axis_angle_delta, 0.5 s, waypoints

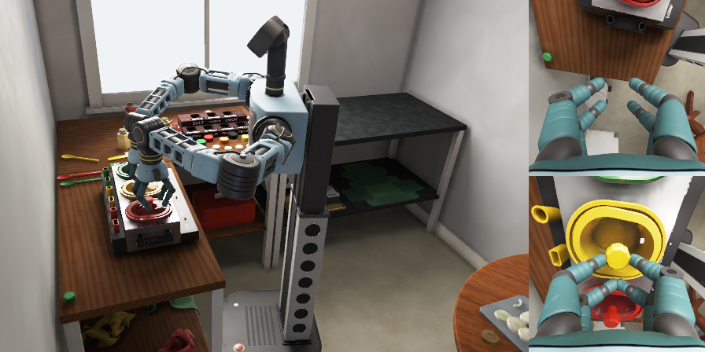R 500 -43 157, -1 2 -100, -94 -35 0, 23, tips 19 -19 129, 19 21 130, -19 4 125, -19 -5 125. L 418 281 278, -1 0 -100, -90 -43 1, 31, tips 18 23 131, 19 -24 131, -19 -23 131, -19 23 131. Base. Camera 258 1417 1013, -12 -86 -49, -99 10 6

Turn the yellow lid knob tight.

right position: 2.3 -0.8 -0.6; rotation: 0.00 0.00 -1.00 76.7; gripper: 1.0; thumb: 0.0 3.5 -2.2; index: 0.0 -5.2 -4.2; middle: 0.0 -3.3 -3.0; ring: 0.0 3.3 -3.0
left position: 0.0 -0.1 0.0; rotation: 0.95 0.30 0.09 0.1; gripper: 3.1; index: 0.0 0.0 0.0; middle: 0.0 0.1 0.0; ring: 0.0 -0.1 0.0
base: 0.0 0.0 0.0
